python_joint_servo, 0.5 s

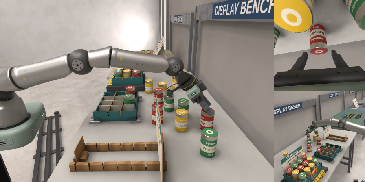R joints 15 70 2 31 -12 39 -163, 878 -241 100, 59 -27 -76, 42 91 0, 69. Torso joints 480. Base. Camera 467 -835 449, 18 91 -36, 98 -21 -5
arm.servo_j([0.259, 1.223, 0.029, 0.545, -0.216, 0.689, -2.851])
arm.gripper.move(0.069)
torso.move(0.480)
base.move(0.000, 0.000, 0.000)

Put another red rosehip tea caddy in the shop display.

arm.servo_j([0.257, 1.244, 0.023, 0.578, -0.224, 0.636, -2.835])
